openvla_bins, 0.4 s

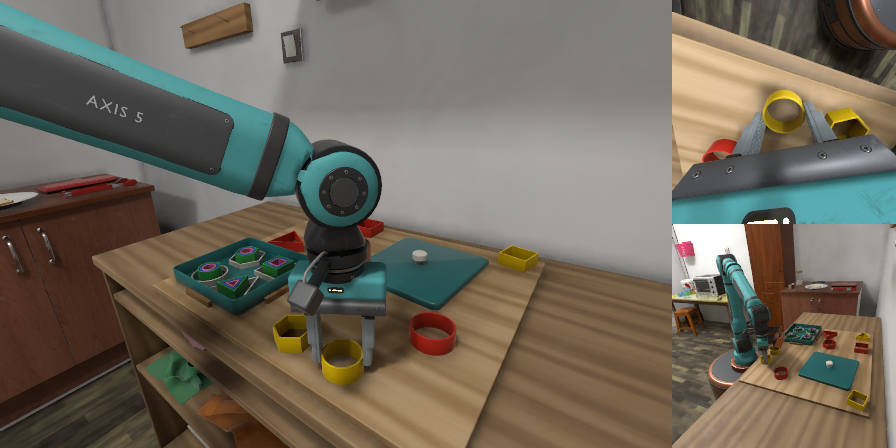R 8 166 425, 5 94 34, -99 -1 15, 54. Base. Camera 340, -5 -94 -34

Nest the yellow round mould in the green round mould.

100 92 142 128 128 128 119 128 128 128
